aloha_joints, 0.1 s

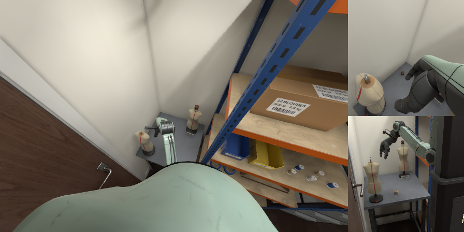R joints -30 1 121 8 -84 21, 459 302 347, -16 29 -94, 95 31 -6, 42, tips 20 13 149, 20 96 150, 8 52 90, -13 49 80. Torso joints 833. Base. Head 21 52. Camera 100 27 1085, 57 22 -79, 36 -93 0
[-0.531, 0.011, 2.106, 0.142, -1.474, 0.366, 0.37, 0.020, 0.013, 0.149, 0.020, 0.096, 0.150, 0.008, 0.052, 0.090, -0.013, 0.049, 0.080, 0.833, 0.000, 0.000, 0.000, 0.366, 0.916]

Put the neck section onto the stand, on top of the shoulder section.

[-0.418, -0.079, 2.049, 0.266, -1.310, 0.268, 0.34, 0.020, 0.014, 0.149, 0.020, 0.096, 0.150, 0.007, 0.052, 0.090, -0.013, 0.049, 0.080, 0.833, 0.000, 0.000, 0.000, 0.366, 0.916]
